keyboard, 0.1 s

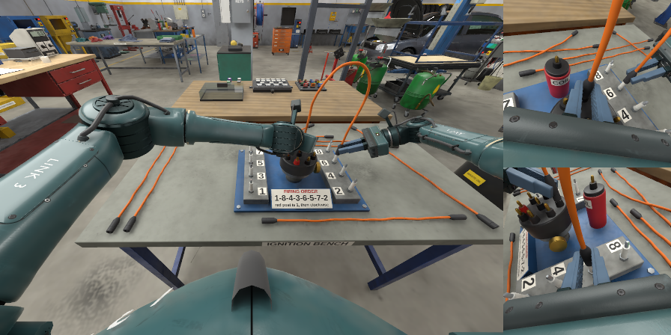R 326 357 489, -85 49 21, 24 -1 97, 15. L 172 309 475, 49 49 72, 82 1 -57, 15. Base. Head 0 43. Camera 466, 0 68 74, 100 0 0

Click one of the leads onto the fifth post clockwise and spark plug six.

R> x15 L> r7 s1 i1 l1 x15
